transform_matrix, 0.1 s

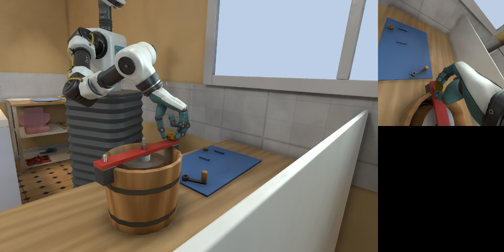R 548 -444 201, 0 0 -100, 85 53 0, 23, tips 14 25 124, 24 64 126, 7 63 127, -10 40 66, -22 39 59. Base. Camera 763 -989 366, -28 93 -23, 95 30 4
matrix: -0.529 0.848 -0.003 0.548 0.848 0.529 0.004 -0.444 0.005 -0.001 -1.000 0.201; gripper: 0.023; thumb: 0.014 0.025 0.124; index: 0.024 0.064 0.126; middle: 0.007 0.063 0.127; ring: -0.010 0.040 0.066; little: -0.022 0.039 0.059
base: 0.000 0.000 0.000

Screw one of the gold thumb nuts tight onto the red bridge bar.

matrix: -0.176 0.984 -0.002 0.547 0.984 0.176 0.004 -0.445 0.005 -0.002 -1.000 0.201; gripper: 0.006; thumb: 0.016 0.041 0.121; index: 0.023 0.058 0.124; middle: 0.006 0.057 0.123; ring: -0.010 0.040 0.063; little: -0.021 0.039 0.057
